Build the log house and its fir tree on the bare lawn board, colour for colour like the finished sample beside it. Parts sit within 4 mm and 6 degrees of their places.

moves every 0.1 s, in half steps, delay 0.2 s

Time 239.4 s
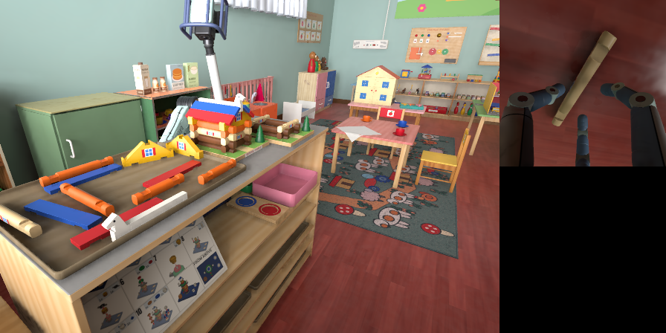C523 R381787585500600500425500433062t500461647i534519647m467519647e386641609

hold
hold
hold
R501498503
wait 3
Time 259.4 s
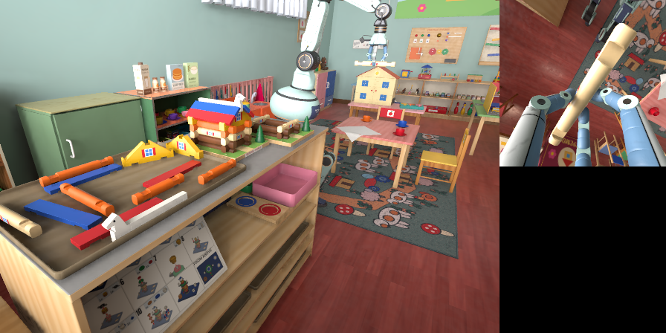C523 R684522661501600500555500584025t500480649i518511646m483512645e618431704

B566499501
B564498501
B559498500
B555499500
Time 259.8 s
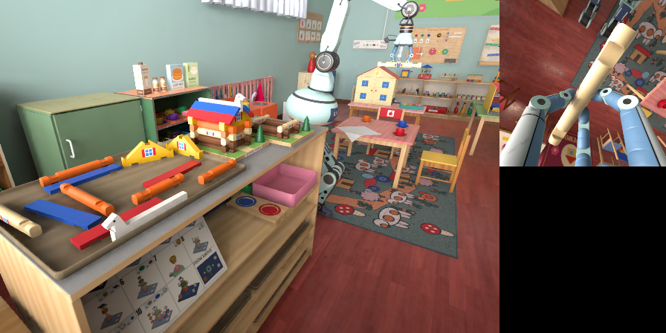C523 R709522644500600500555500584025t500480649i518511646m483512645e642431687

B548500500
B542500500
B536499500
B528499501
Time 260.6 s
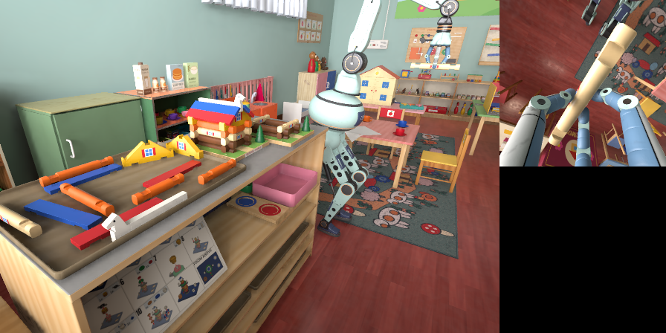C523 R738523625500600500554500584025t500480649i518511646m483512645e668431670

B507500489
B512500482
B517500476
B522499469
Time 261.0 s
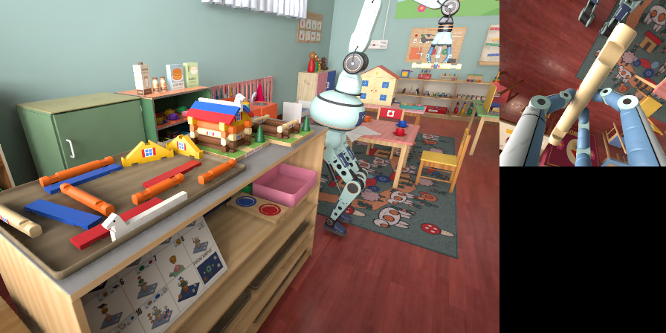C523 R738522622501600500556500583025t500480649i518511646m483512645e670431668

B526499463
B530499456
B533499451
B537498445
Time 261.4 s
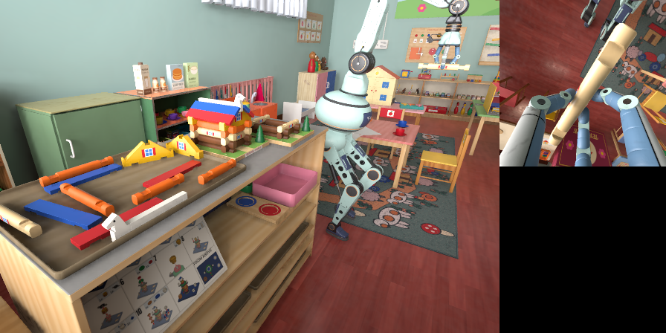C523 R741522606501600500566500575025t500480649i518511646m483512645e678431660

B540498441
B542497436
B545497432
B548497428
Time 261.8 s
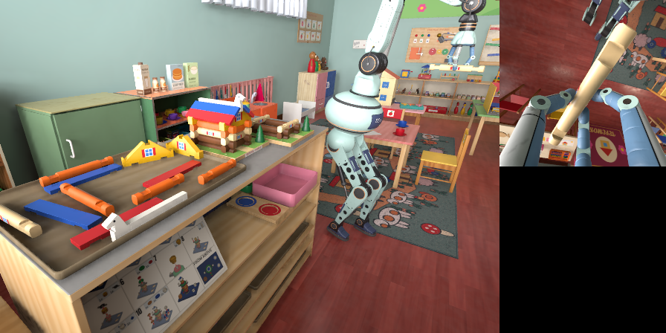C523 R741522585500600500577500564025t500480649i518511646m483512645e689431647

B550497425
B552496422
B554496419
B556496417
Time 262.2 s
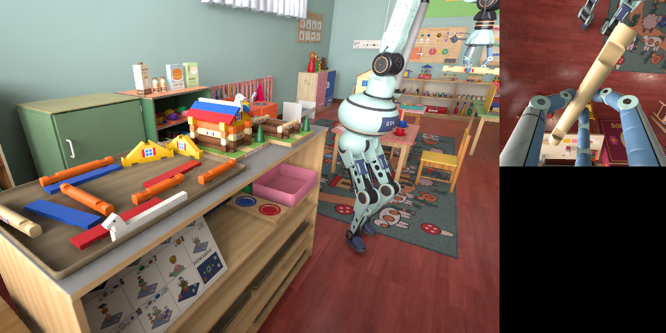C523 R736522556500600500589500546025t500480649i518511646m483512645e699431627

B556496416
B555495417
B555495418
B556496417
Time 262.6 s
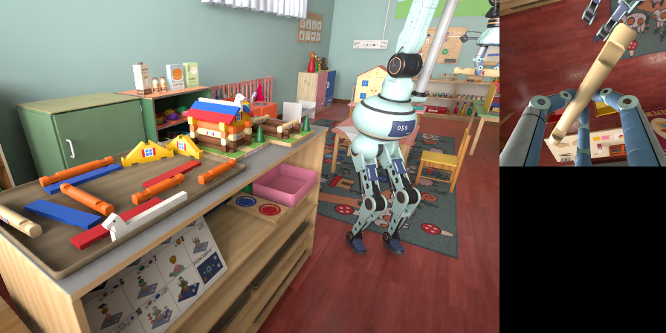C523 R723522525500600500598500521025t500480649i518511646m483512645e705431603

B554496420
B553496421
B552496422
B549497426
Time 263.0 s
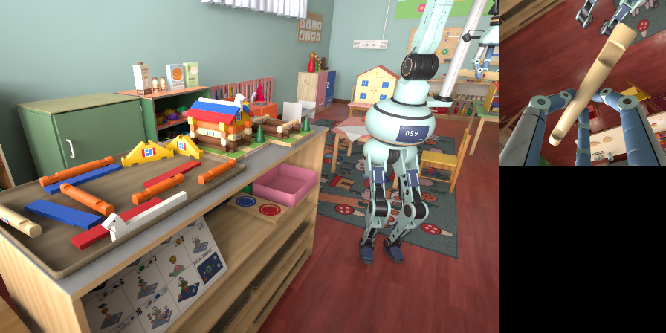C523 R702522499500600500600500496025t500480649i518511646m483512645e704431579

B548497428
B545497432
B542497438
B539498442
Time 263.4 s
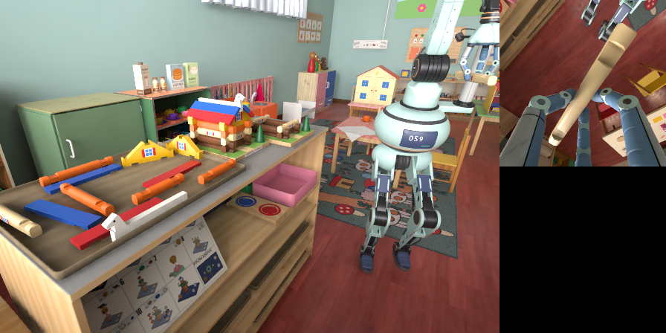C523 R678522480500600500597500474025t500480649i518511646m483512645e698431558

B535499448
B531499453
B528499458
B523499465
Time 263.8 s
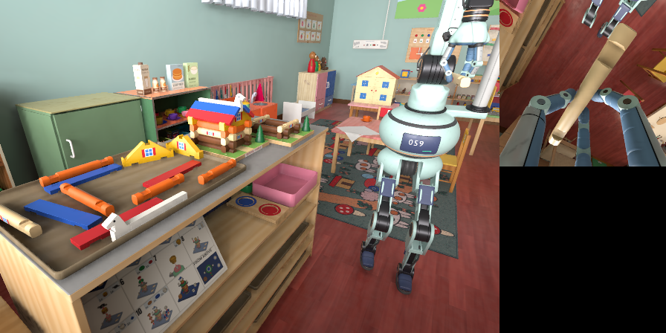C523 R657522470500600500591500458025t500480649i518511646m483512645e691431544

B519499472
B515500478
B511500484
B506500491
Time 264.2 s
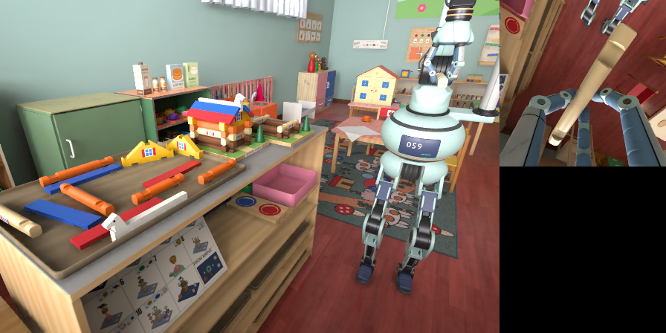C523 R644522466500600500586500449025t500480649i518511646m483512645e686431536

hold
hold
hold
hold
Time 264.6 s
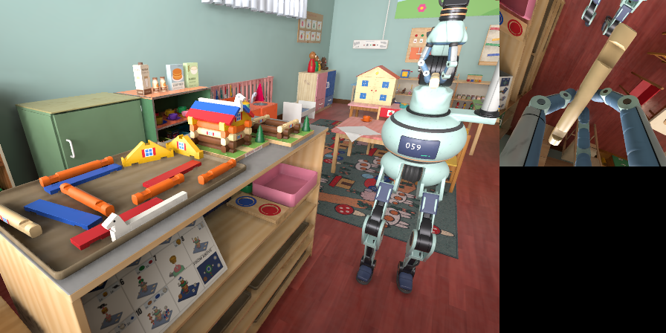C523 R641522465500600500585500447025t500480649i518511646m483512645e685431535

hold
hold
B505500500
B513500500
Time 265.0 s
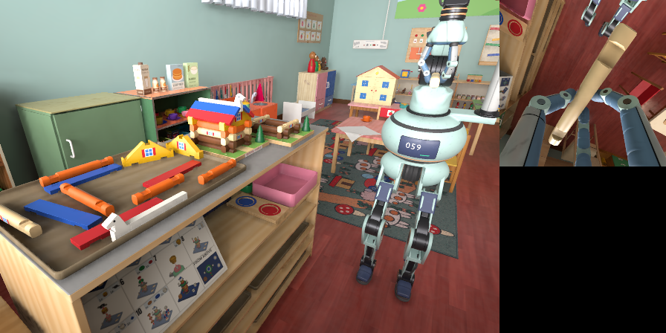C523 R641522465500600500585500447025t500480649i518511646m483512645e685431535

B521500500
B528500499
B534499499
B540499499
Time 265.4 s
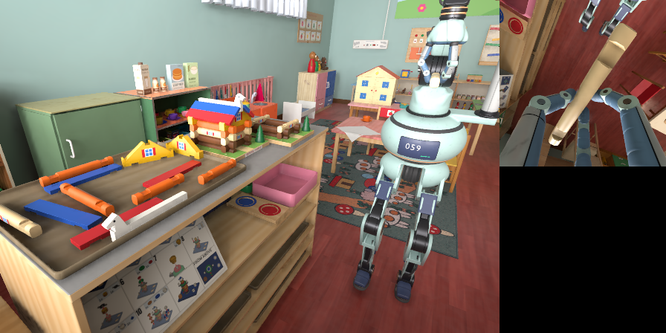C523 R638522460500600499585500447025t500480649i518511646m483512645e681431528

B546500499
B552500499
B557499499
B561499499
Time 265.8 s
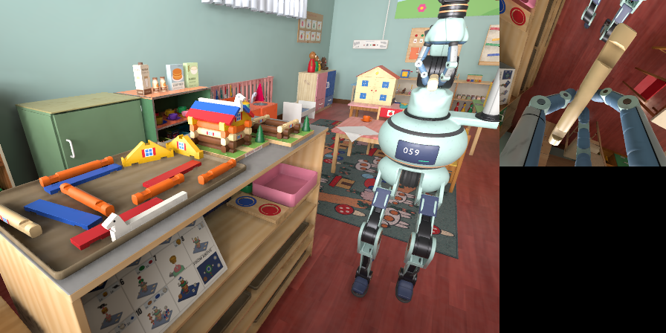C523 R627522445500600499584500446025t500480649i518511646m483512645e670431512

B563499499
B566500499
B569500499
B570499498
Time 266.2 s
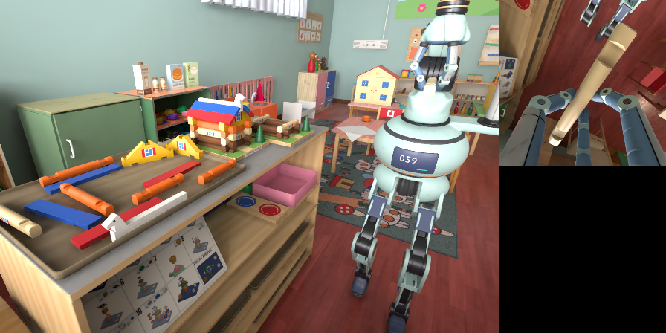C523 R612522422500600499584500446025t500480649i518511646m483512645e655431488

B571499498
B571499499
B569499499
B567499499
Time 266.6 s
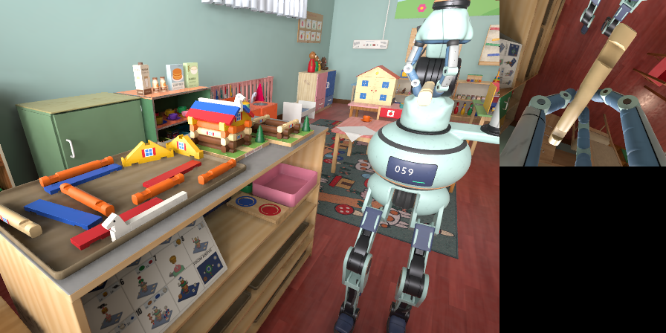C523 R595522395500600500584500446025t500480649i518511646m483512645e637431462

B565500498
B563500498
B559499499
B555499499
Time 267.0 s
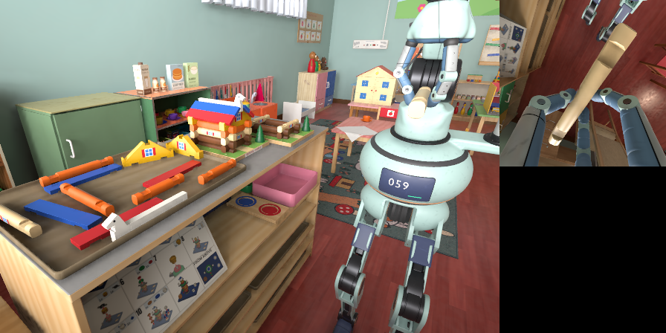C523 R578522371500600500584500445025t500480649i518511646m483512645e621431437

B549500499
B544500499
B537500500
B531499500
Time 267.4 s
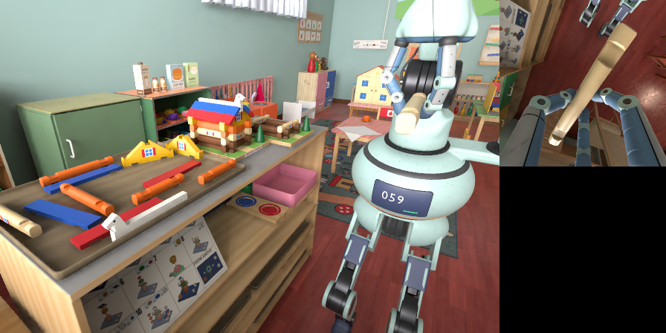C523 R563522349500600500584500445025t500480649i518511646m483512645e609431419

B524499499
B517500499
B510500500
hold
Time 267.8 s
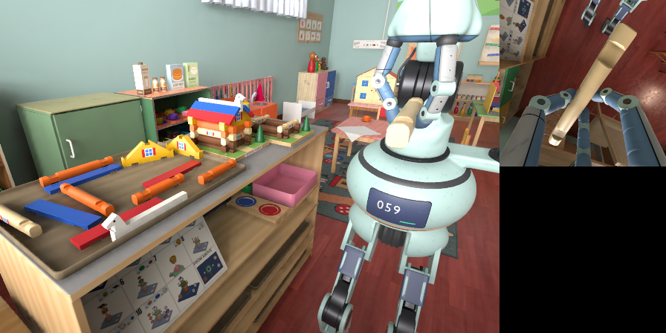C523 R557522340500600500584500445025t500480649i518511646m483512645e602431409

hold
hold
B502500497
B504500491
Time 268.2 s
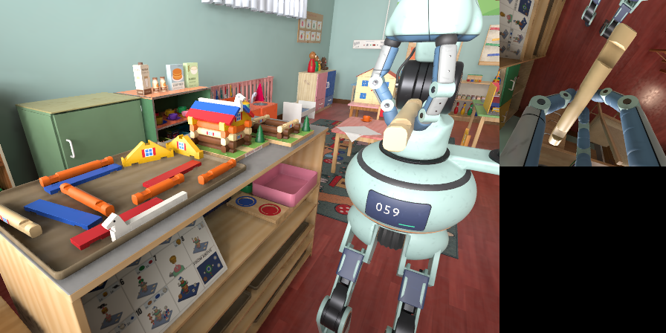C523 R557522340500600500584500445025t500480649i518511646m483512645e602431409

B506500483
B508499474
B511499466
B514499459
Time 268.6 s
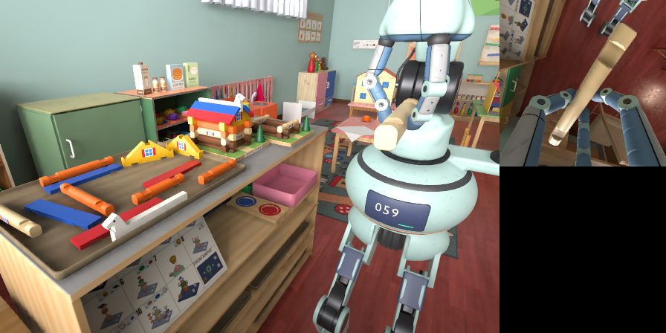C523 R553522340500600500581500442025t500480649i518511646m483512645e600431407

B516499452
B517498445
B519498439
B521498434
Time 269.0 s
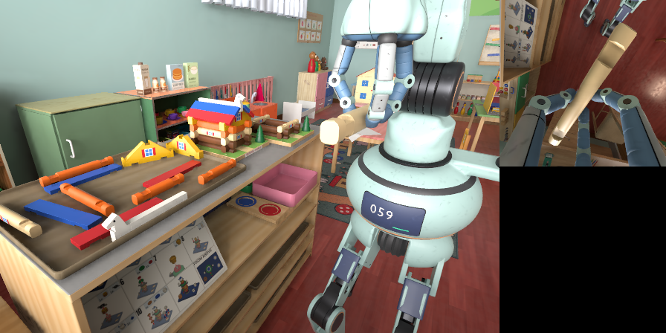C523 R539522343500600500573500432025t500480649i518511646m483512645e595431403

B522498430
B523497425
B524497423
B525497421
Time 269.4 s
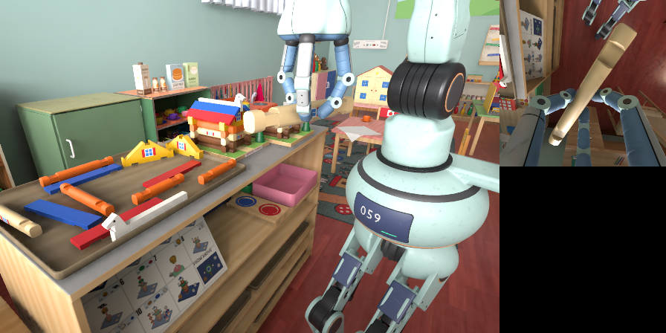C523 R519522352500600500557500418025t500480649i518511646m483512645e586431399

B525497419
B525497419
B525497420
B525497420
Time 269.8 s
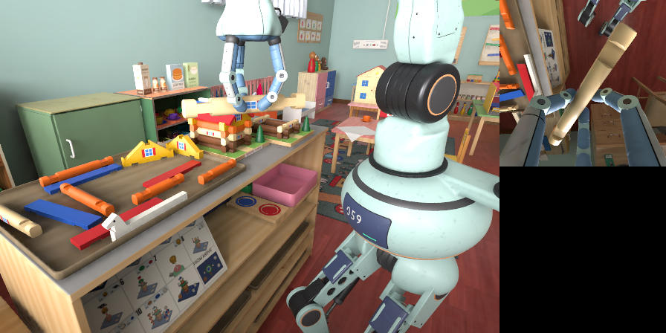C523 R499522367500600500535500406025t500480649i518511646m483512645e574431396

B525497422
B524497425
B522498429
B521498434
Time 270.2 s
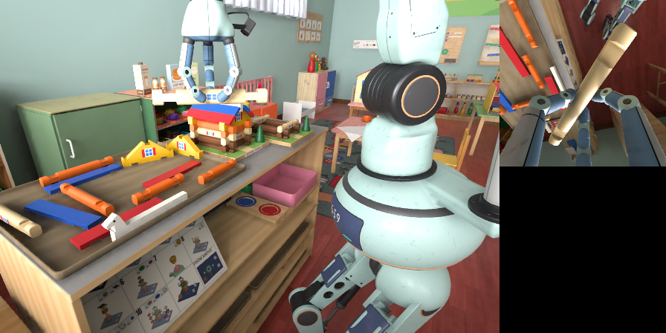C523 R481522389500600500509500400025t500480649i518511646m483512645e563431397

B519498439
B517498445
B515499452
B513499458
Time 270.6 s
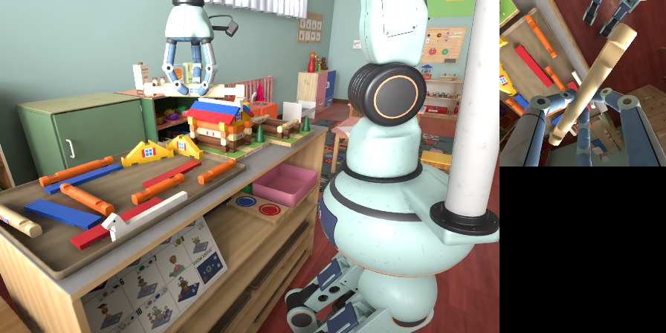C523 R472522407500600500490500401025t500480649i518511646m483512645e555431399

B511499466
B509499474
B506500482
B503500490
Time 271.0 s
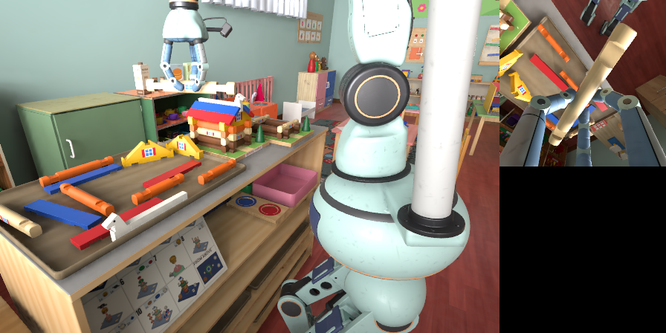C523 R469522418500600500479500402025t500480649i518511646m483512645e550431401

hold
B500500499
B501500497
B501500495
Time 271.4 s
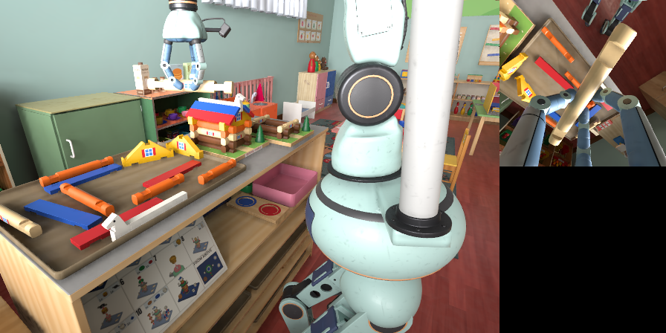C523 R468522420500600500477500403025t500480649i518511646m483512645e549431401

B502500494
B503500492
B503500490
B503500489
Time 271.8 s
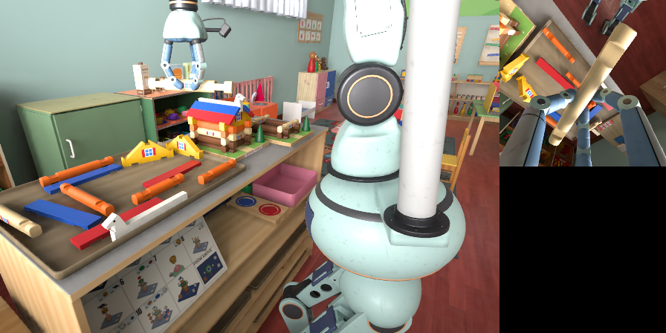C523 R468522421500600500476500403025t500480649i518511646m483512645e548431402

B504500488
B505499487
B505499486
B505500485
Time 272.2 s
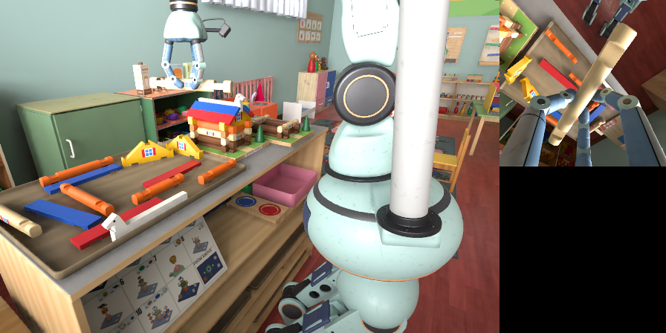C523 R468522425500600500472500404025t500480649i518511646m483512645e547431402

B505500484
B505500483
B505500483
B505499483
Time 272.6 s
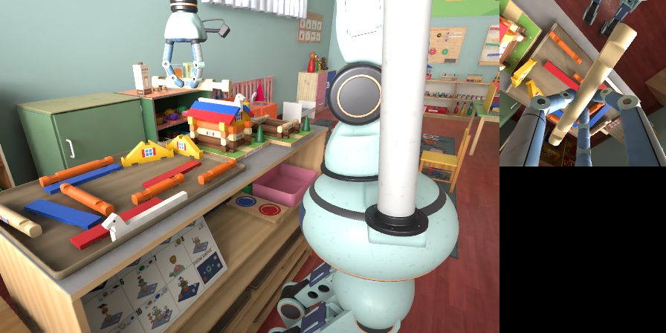C523 R467522430500600500468500405025t500480649i518511646m483512645e545431404

B505499483
B506500482
B506500483
B505500484
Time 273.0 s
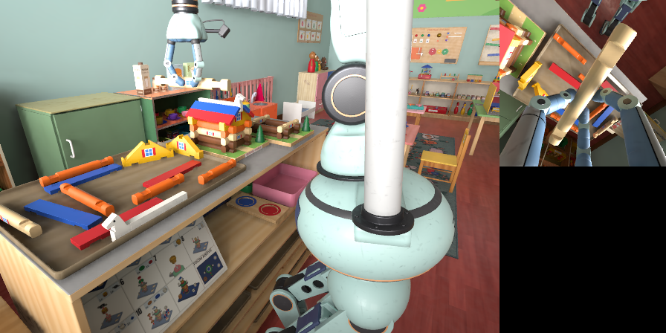C523 R466522436500600500463500407025t500480649i518511646m483512645e543431405

B505500484
B505500484
B504499485
B504499487
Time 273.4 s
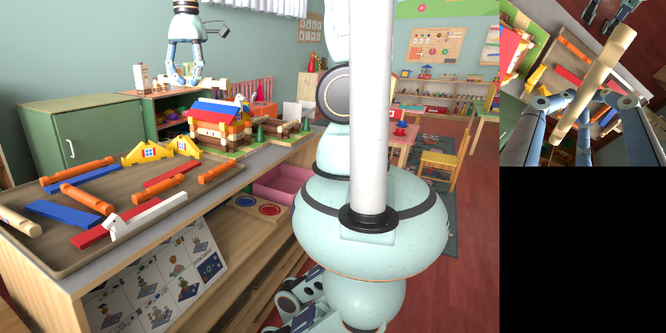C523 R466522441500600500458500409025t500480649i518511646m483512645e541431406

B504500488
B504500489
B503500490
B502500492
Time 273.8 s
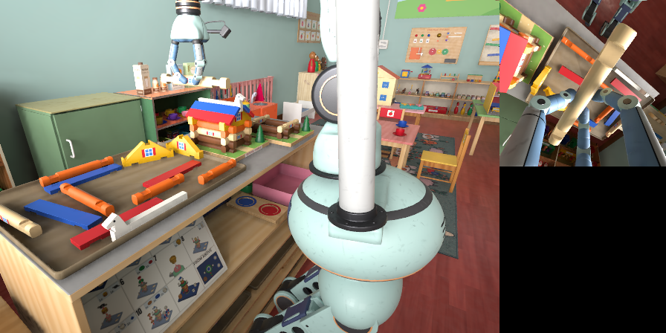C523 R466522445500600500454500411025t500480649i518511646m483512645e540431408

B502500493
B502500495
B501500497
hold
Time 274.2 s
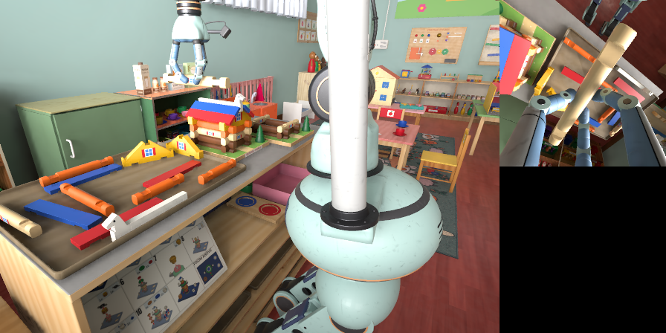C523 R466522447500600500452500412025t500480649i518511646m483512645e539431408

B500500499
B501500498
B501500497
B502500496
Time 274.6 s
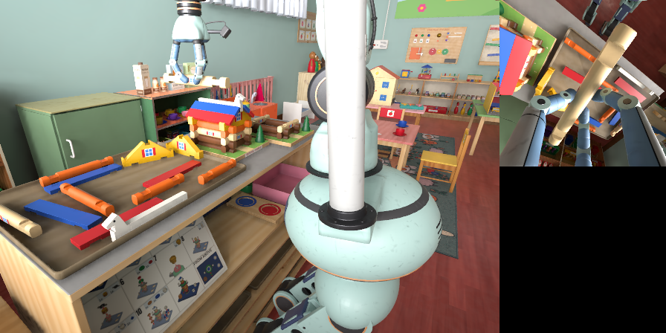C523 R466522448500600500452500412025t500480649i518511646m483512645e539431408

B502500494
B502500493
B502500492
B502500492
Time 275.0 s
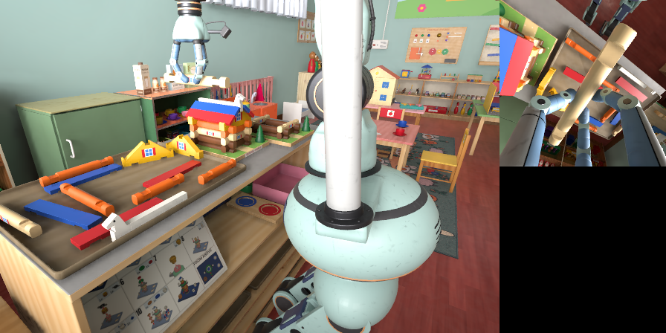C523 R466522450500600500451500413025t500480649i518511646m483512645e538431409

B503499492
B503499492
B502500493
B502500494
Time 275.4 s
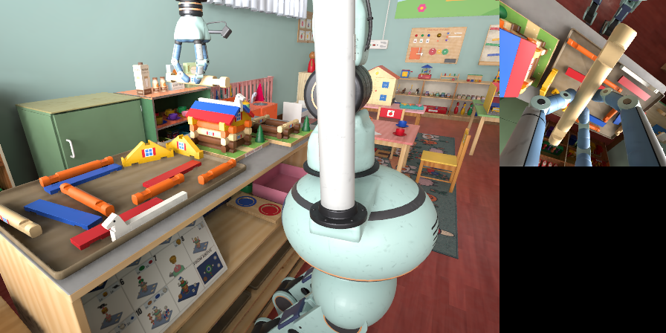C523 R466522452500600500448500414025t500480649i518511646m483512645e537431410

B502500495
B501500495
hold
hold
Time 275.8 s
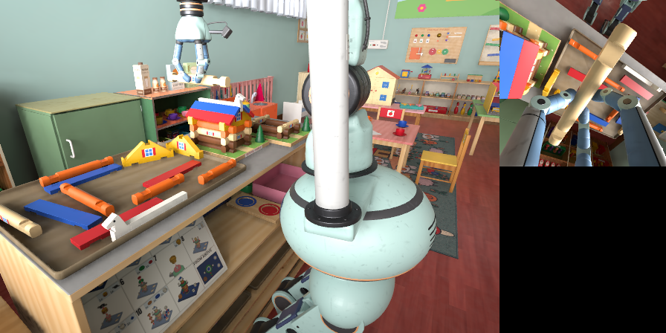C523 R466522454500600500447500415025t500480649i518511646m483512645e537431410

hold
hold
R500488500
R504478505
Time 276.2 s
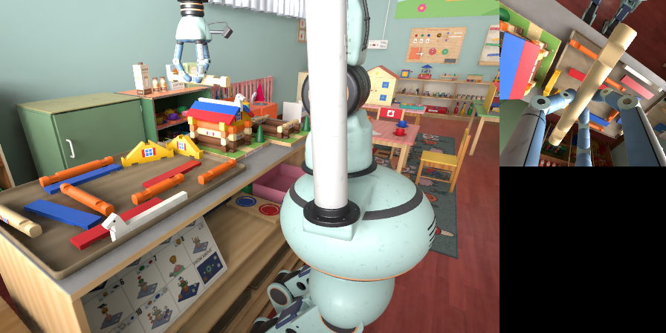C523 R467522454500600500447500415025t500480649i518511646m483512645e537431410

R516480525
R530490550
R545504572
R552516585
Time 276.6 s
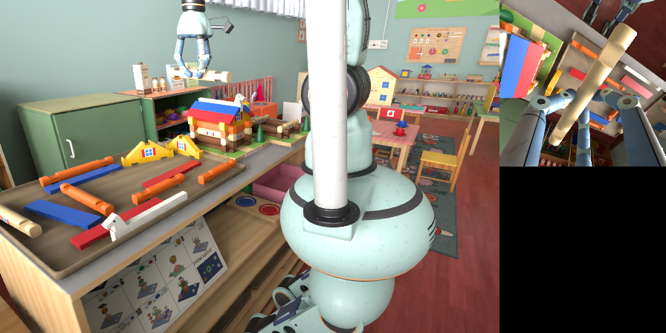C523 R470519460499600500447500415025t500480649i518511646m483512645e538431410

R555524588
R556526589504502497500
R557528588
R557530588
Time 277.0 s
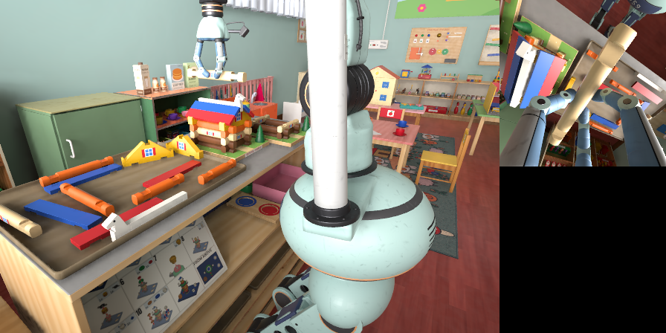C523 R481523476500600499447499415025t500480649i518511646m483512645e534432415

R555530588504500497500
R555530588
R555530588
R555530588503502499500
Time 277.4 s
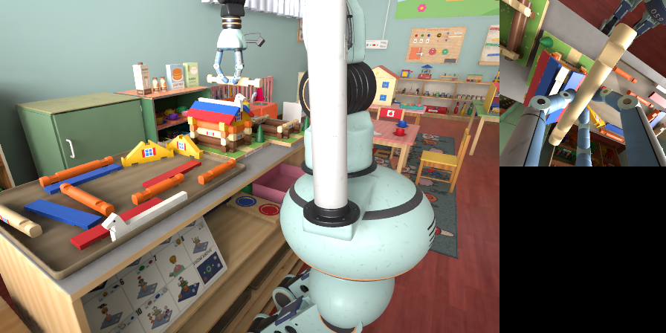C523 R493529496501600501446501416025t500480649i518511646m483512645e530435425

R555530588504502497500
R555530588
R555530588504500497500
R555530588
